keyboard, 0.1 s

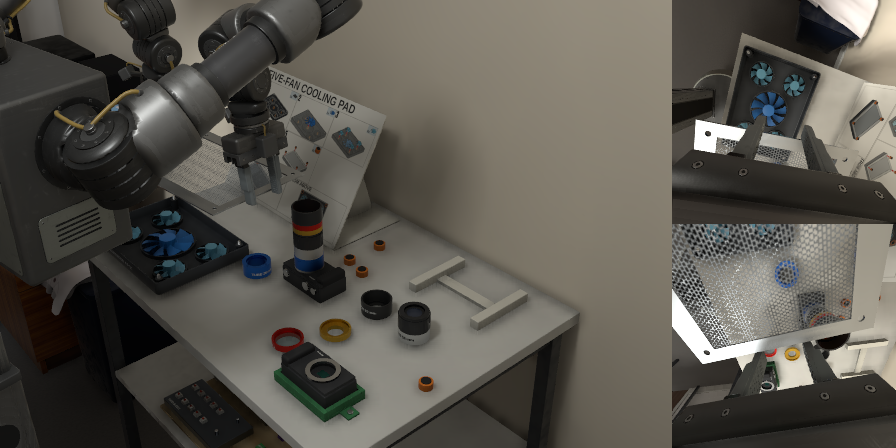R -150 703 1336, 10 99 -11, 71 0 71, 51. L -375 703 1560, -11 99 11, 70 0 71, 51. Base. Camera 929, -1 50 87, 100 3 0

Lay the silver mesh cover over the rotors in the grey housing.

R> a18 f11 w8 e1 x1 L> a14 f11 w12 e1 x1
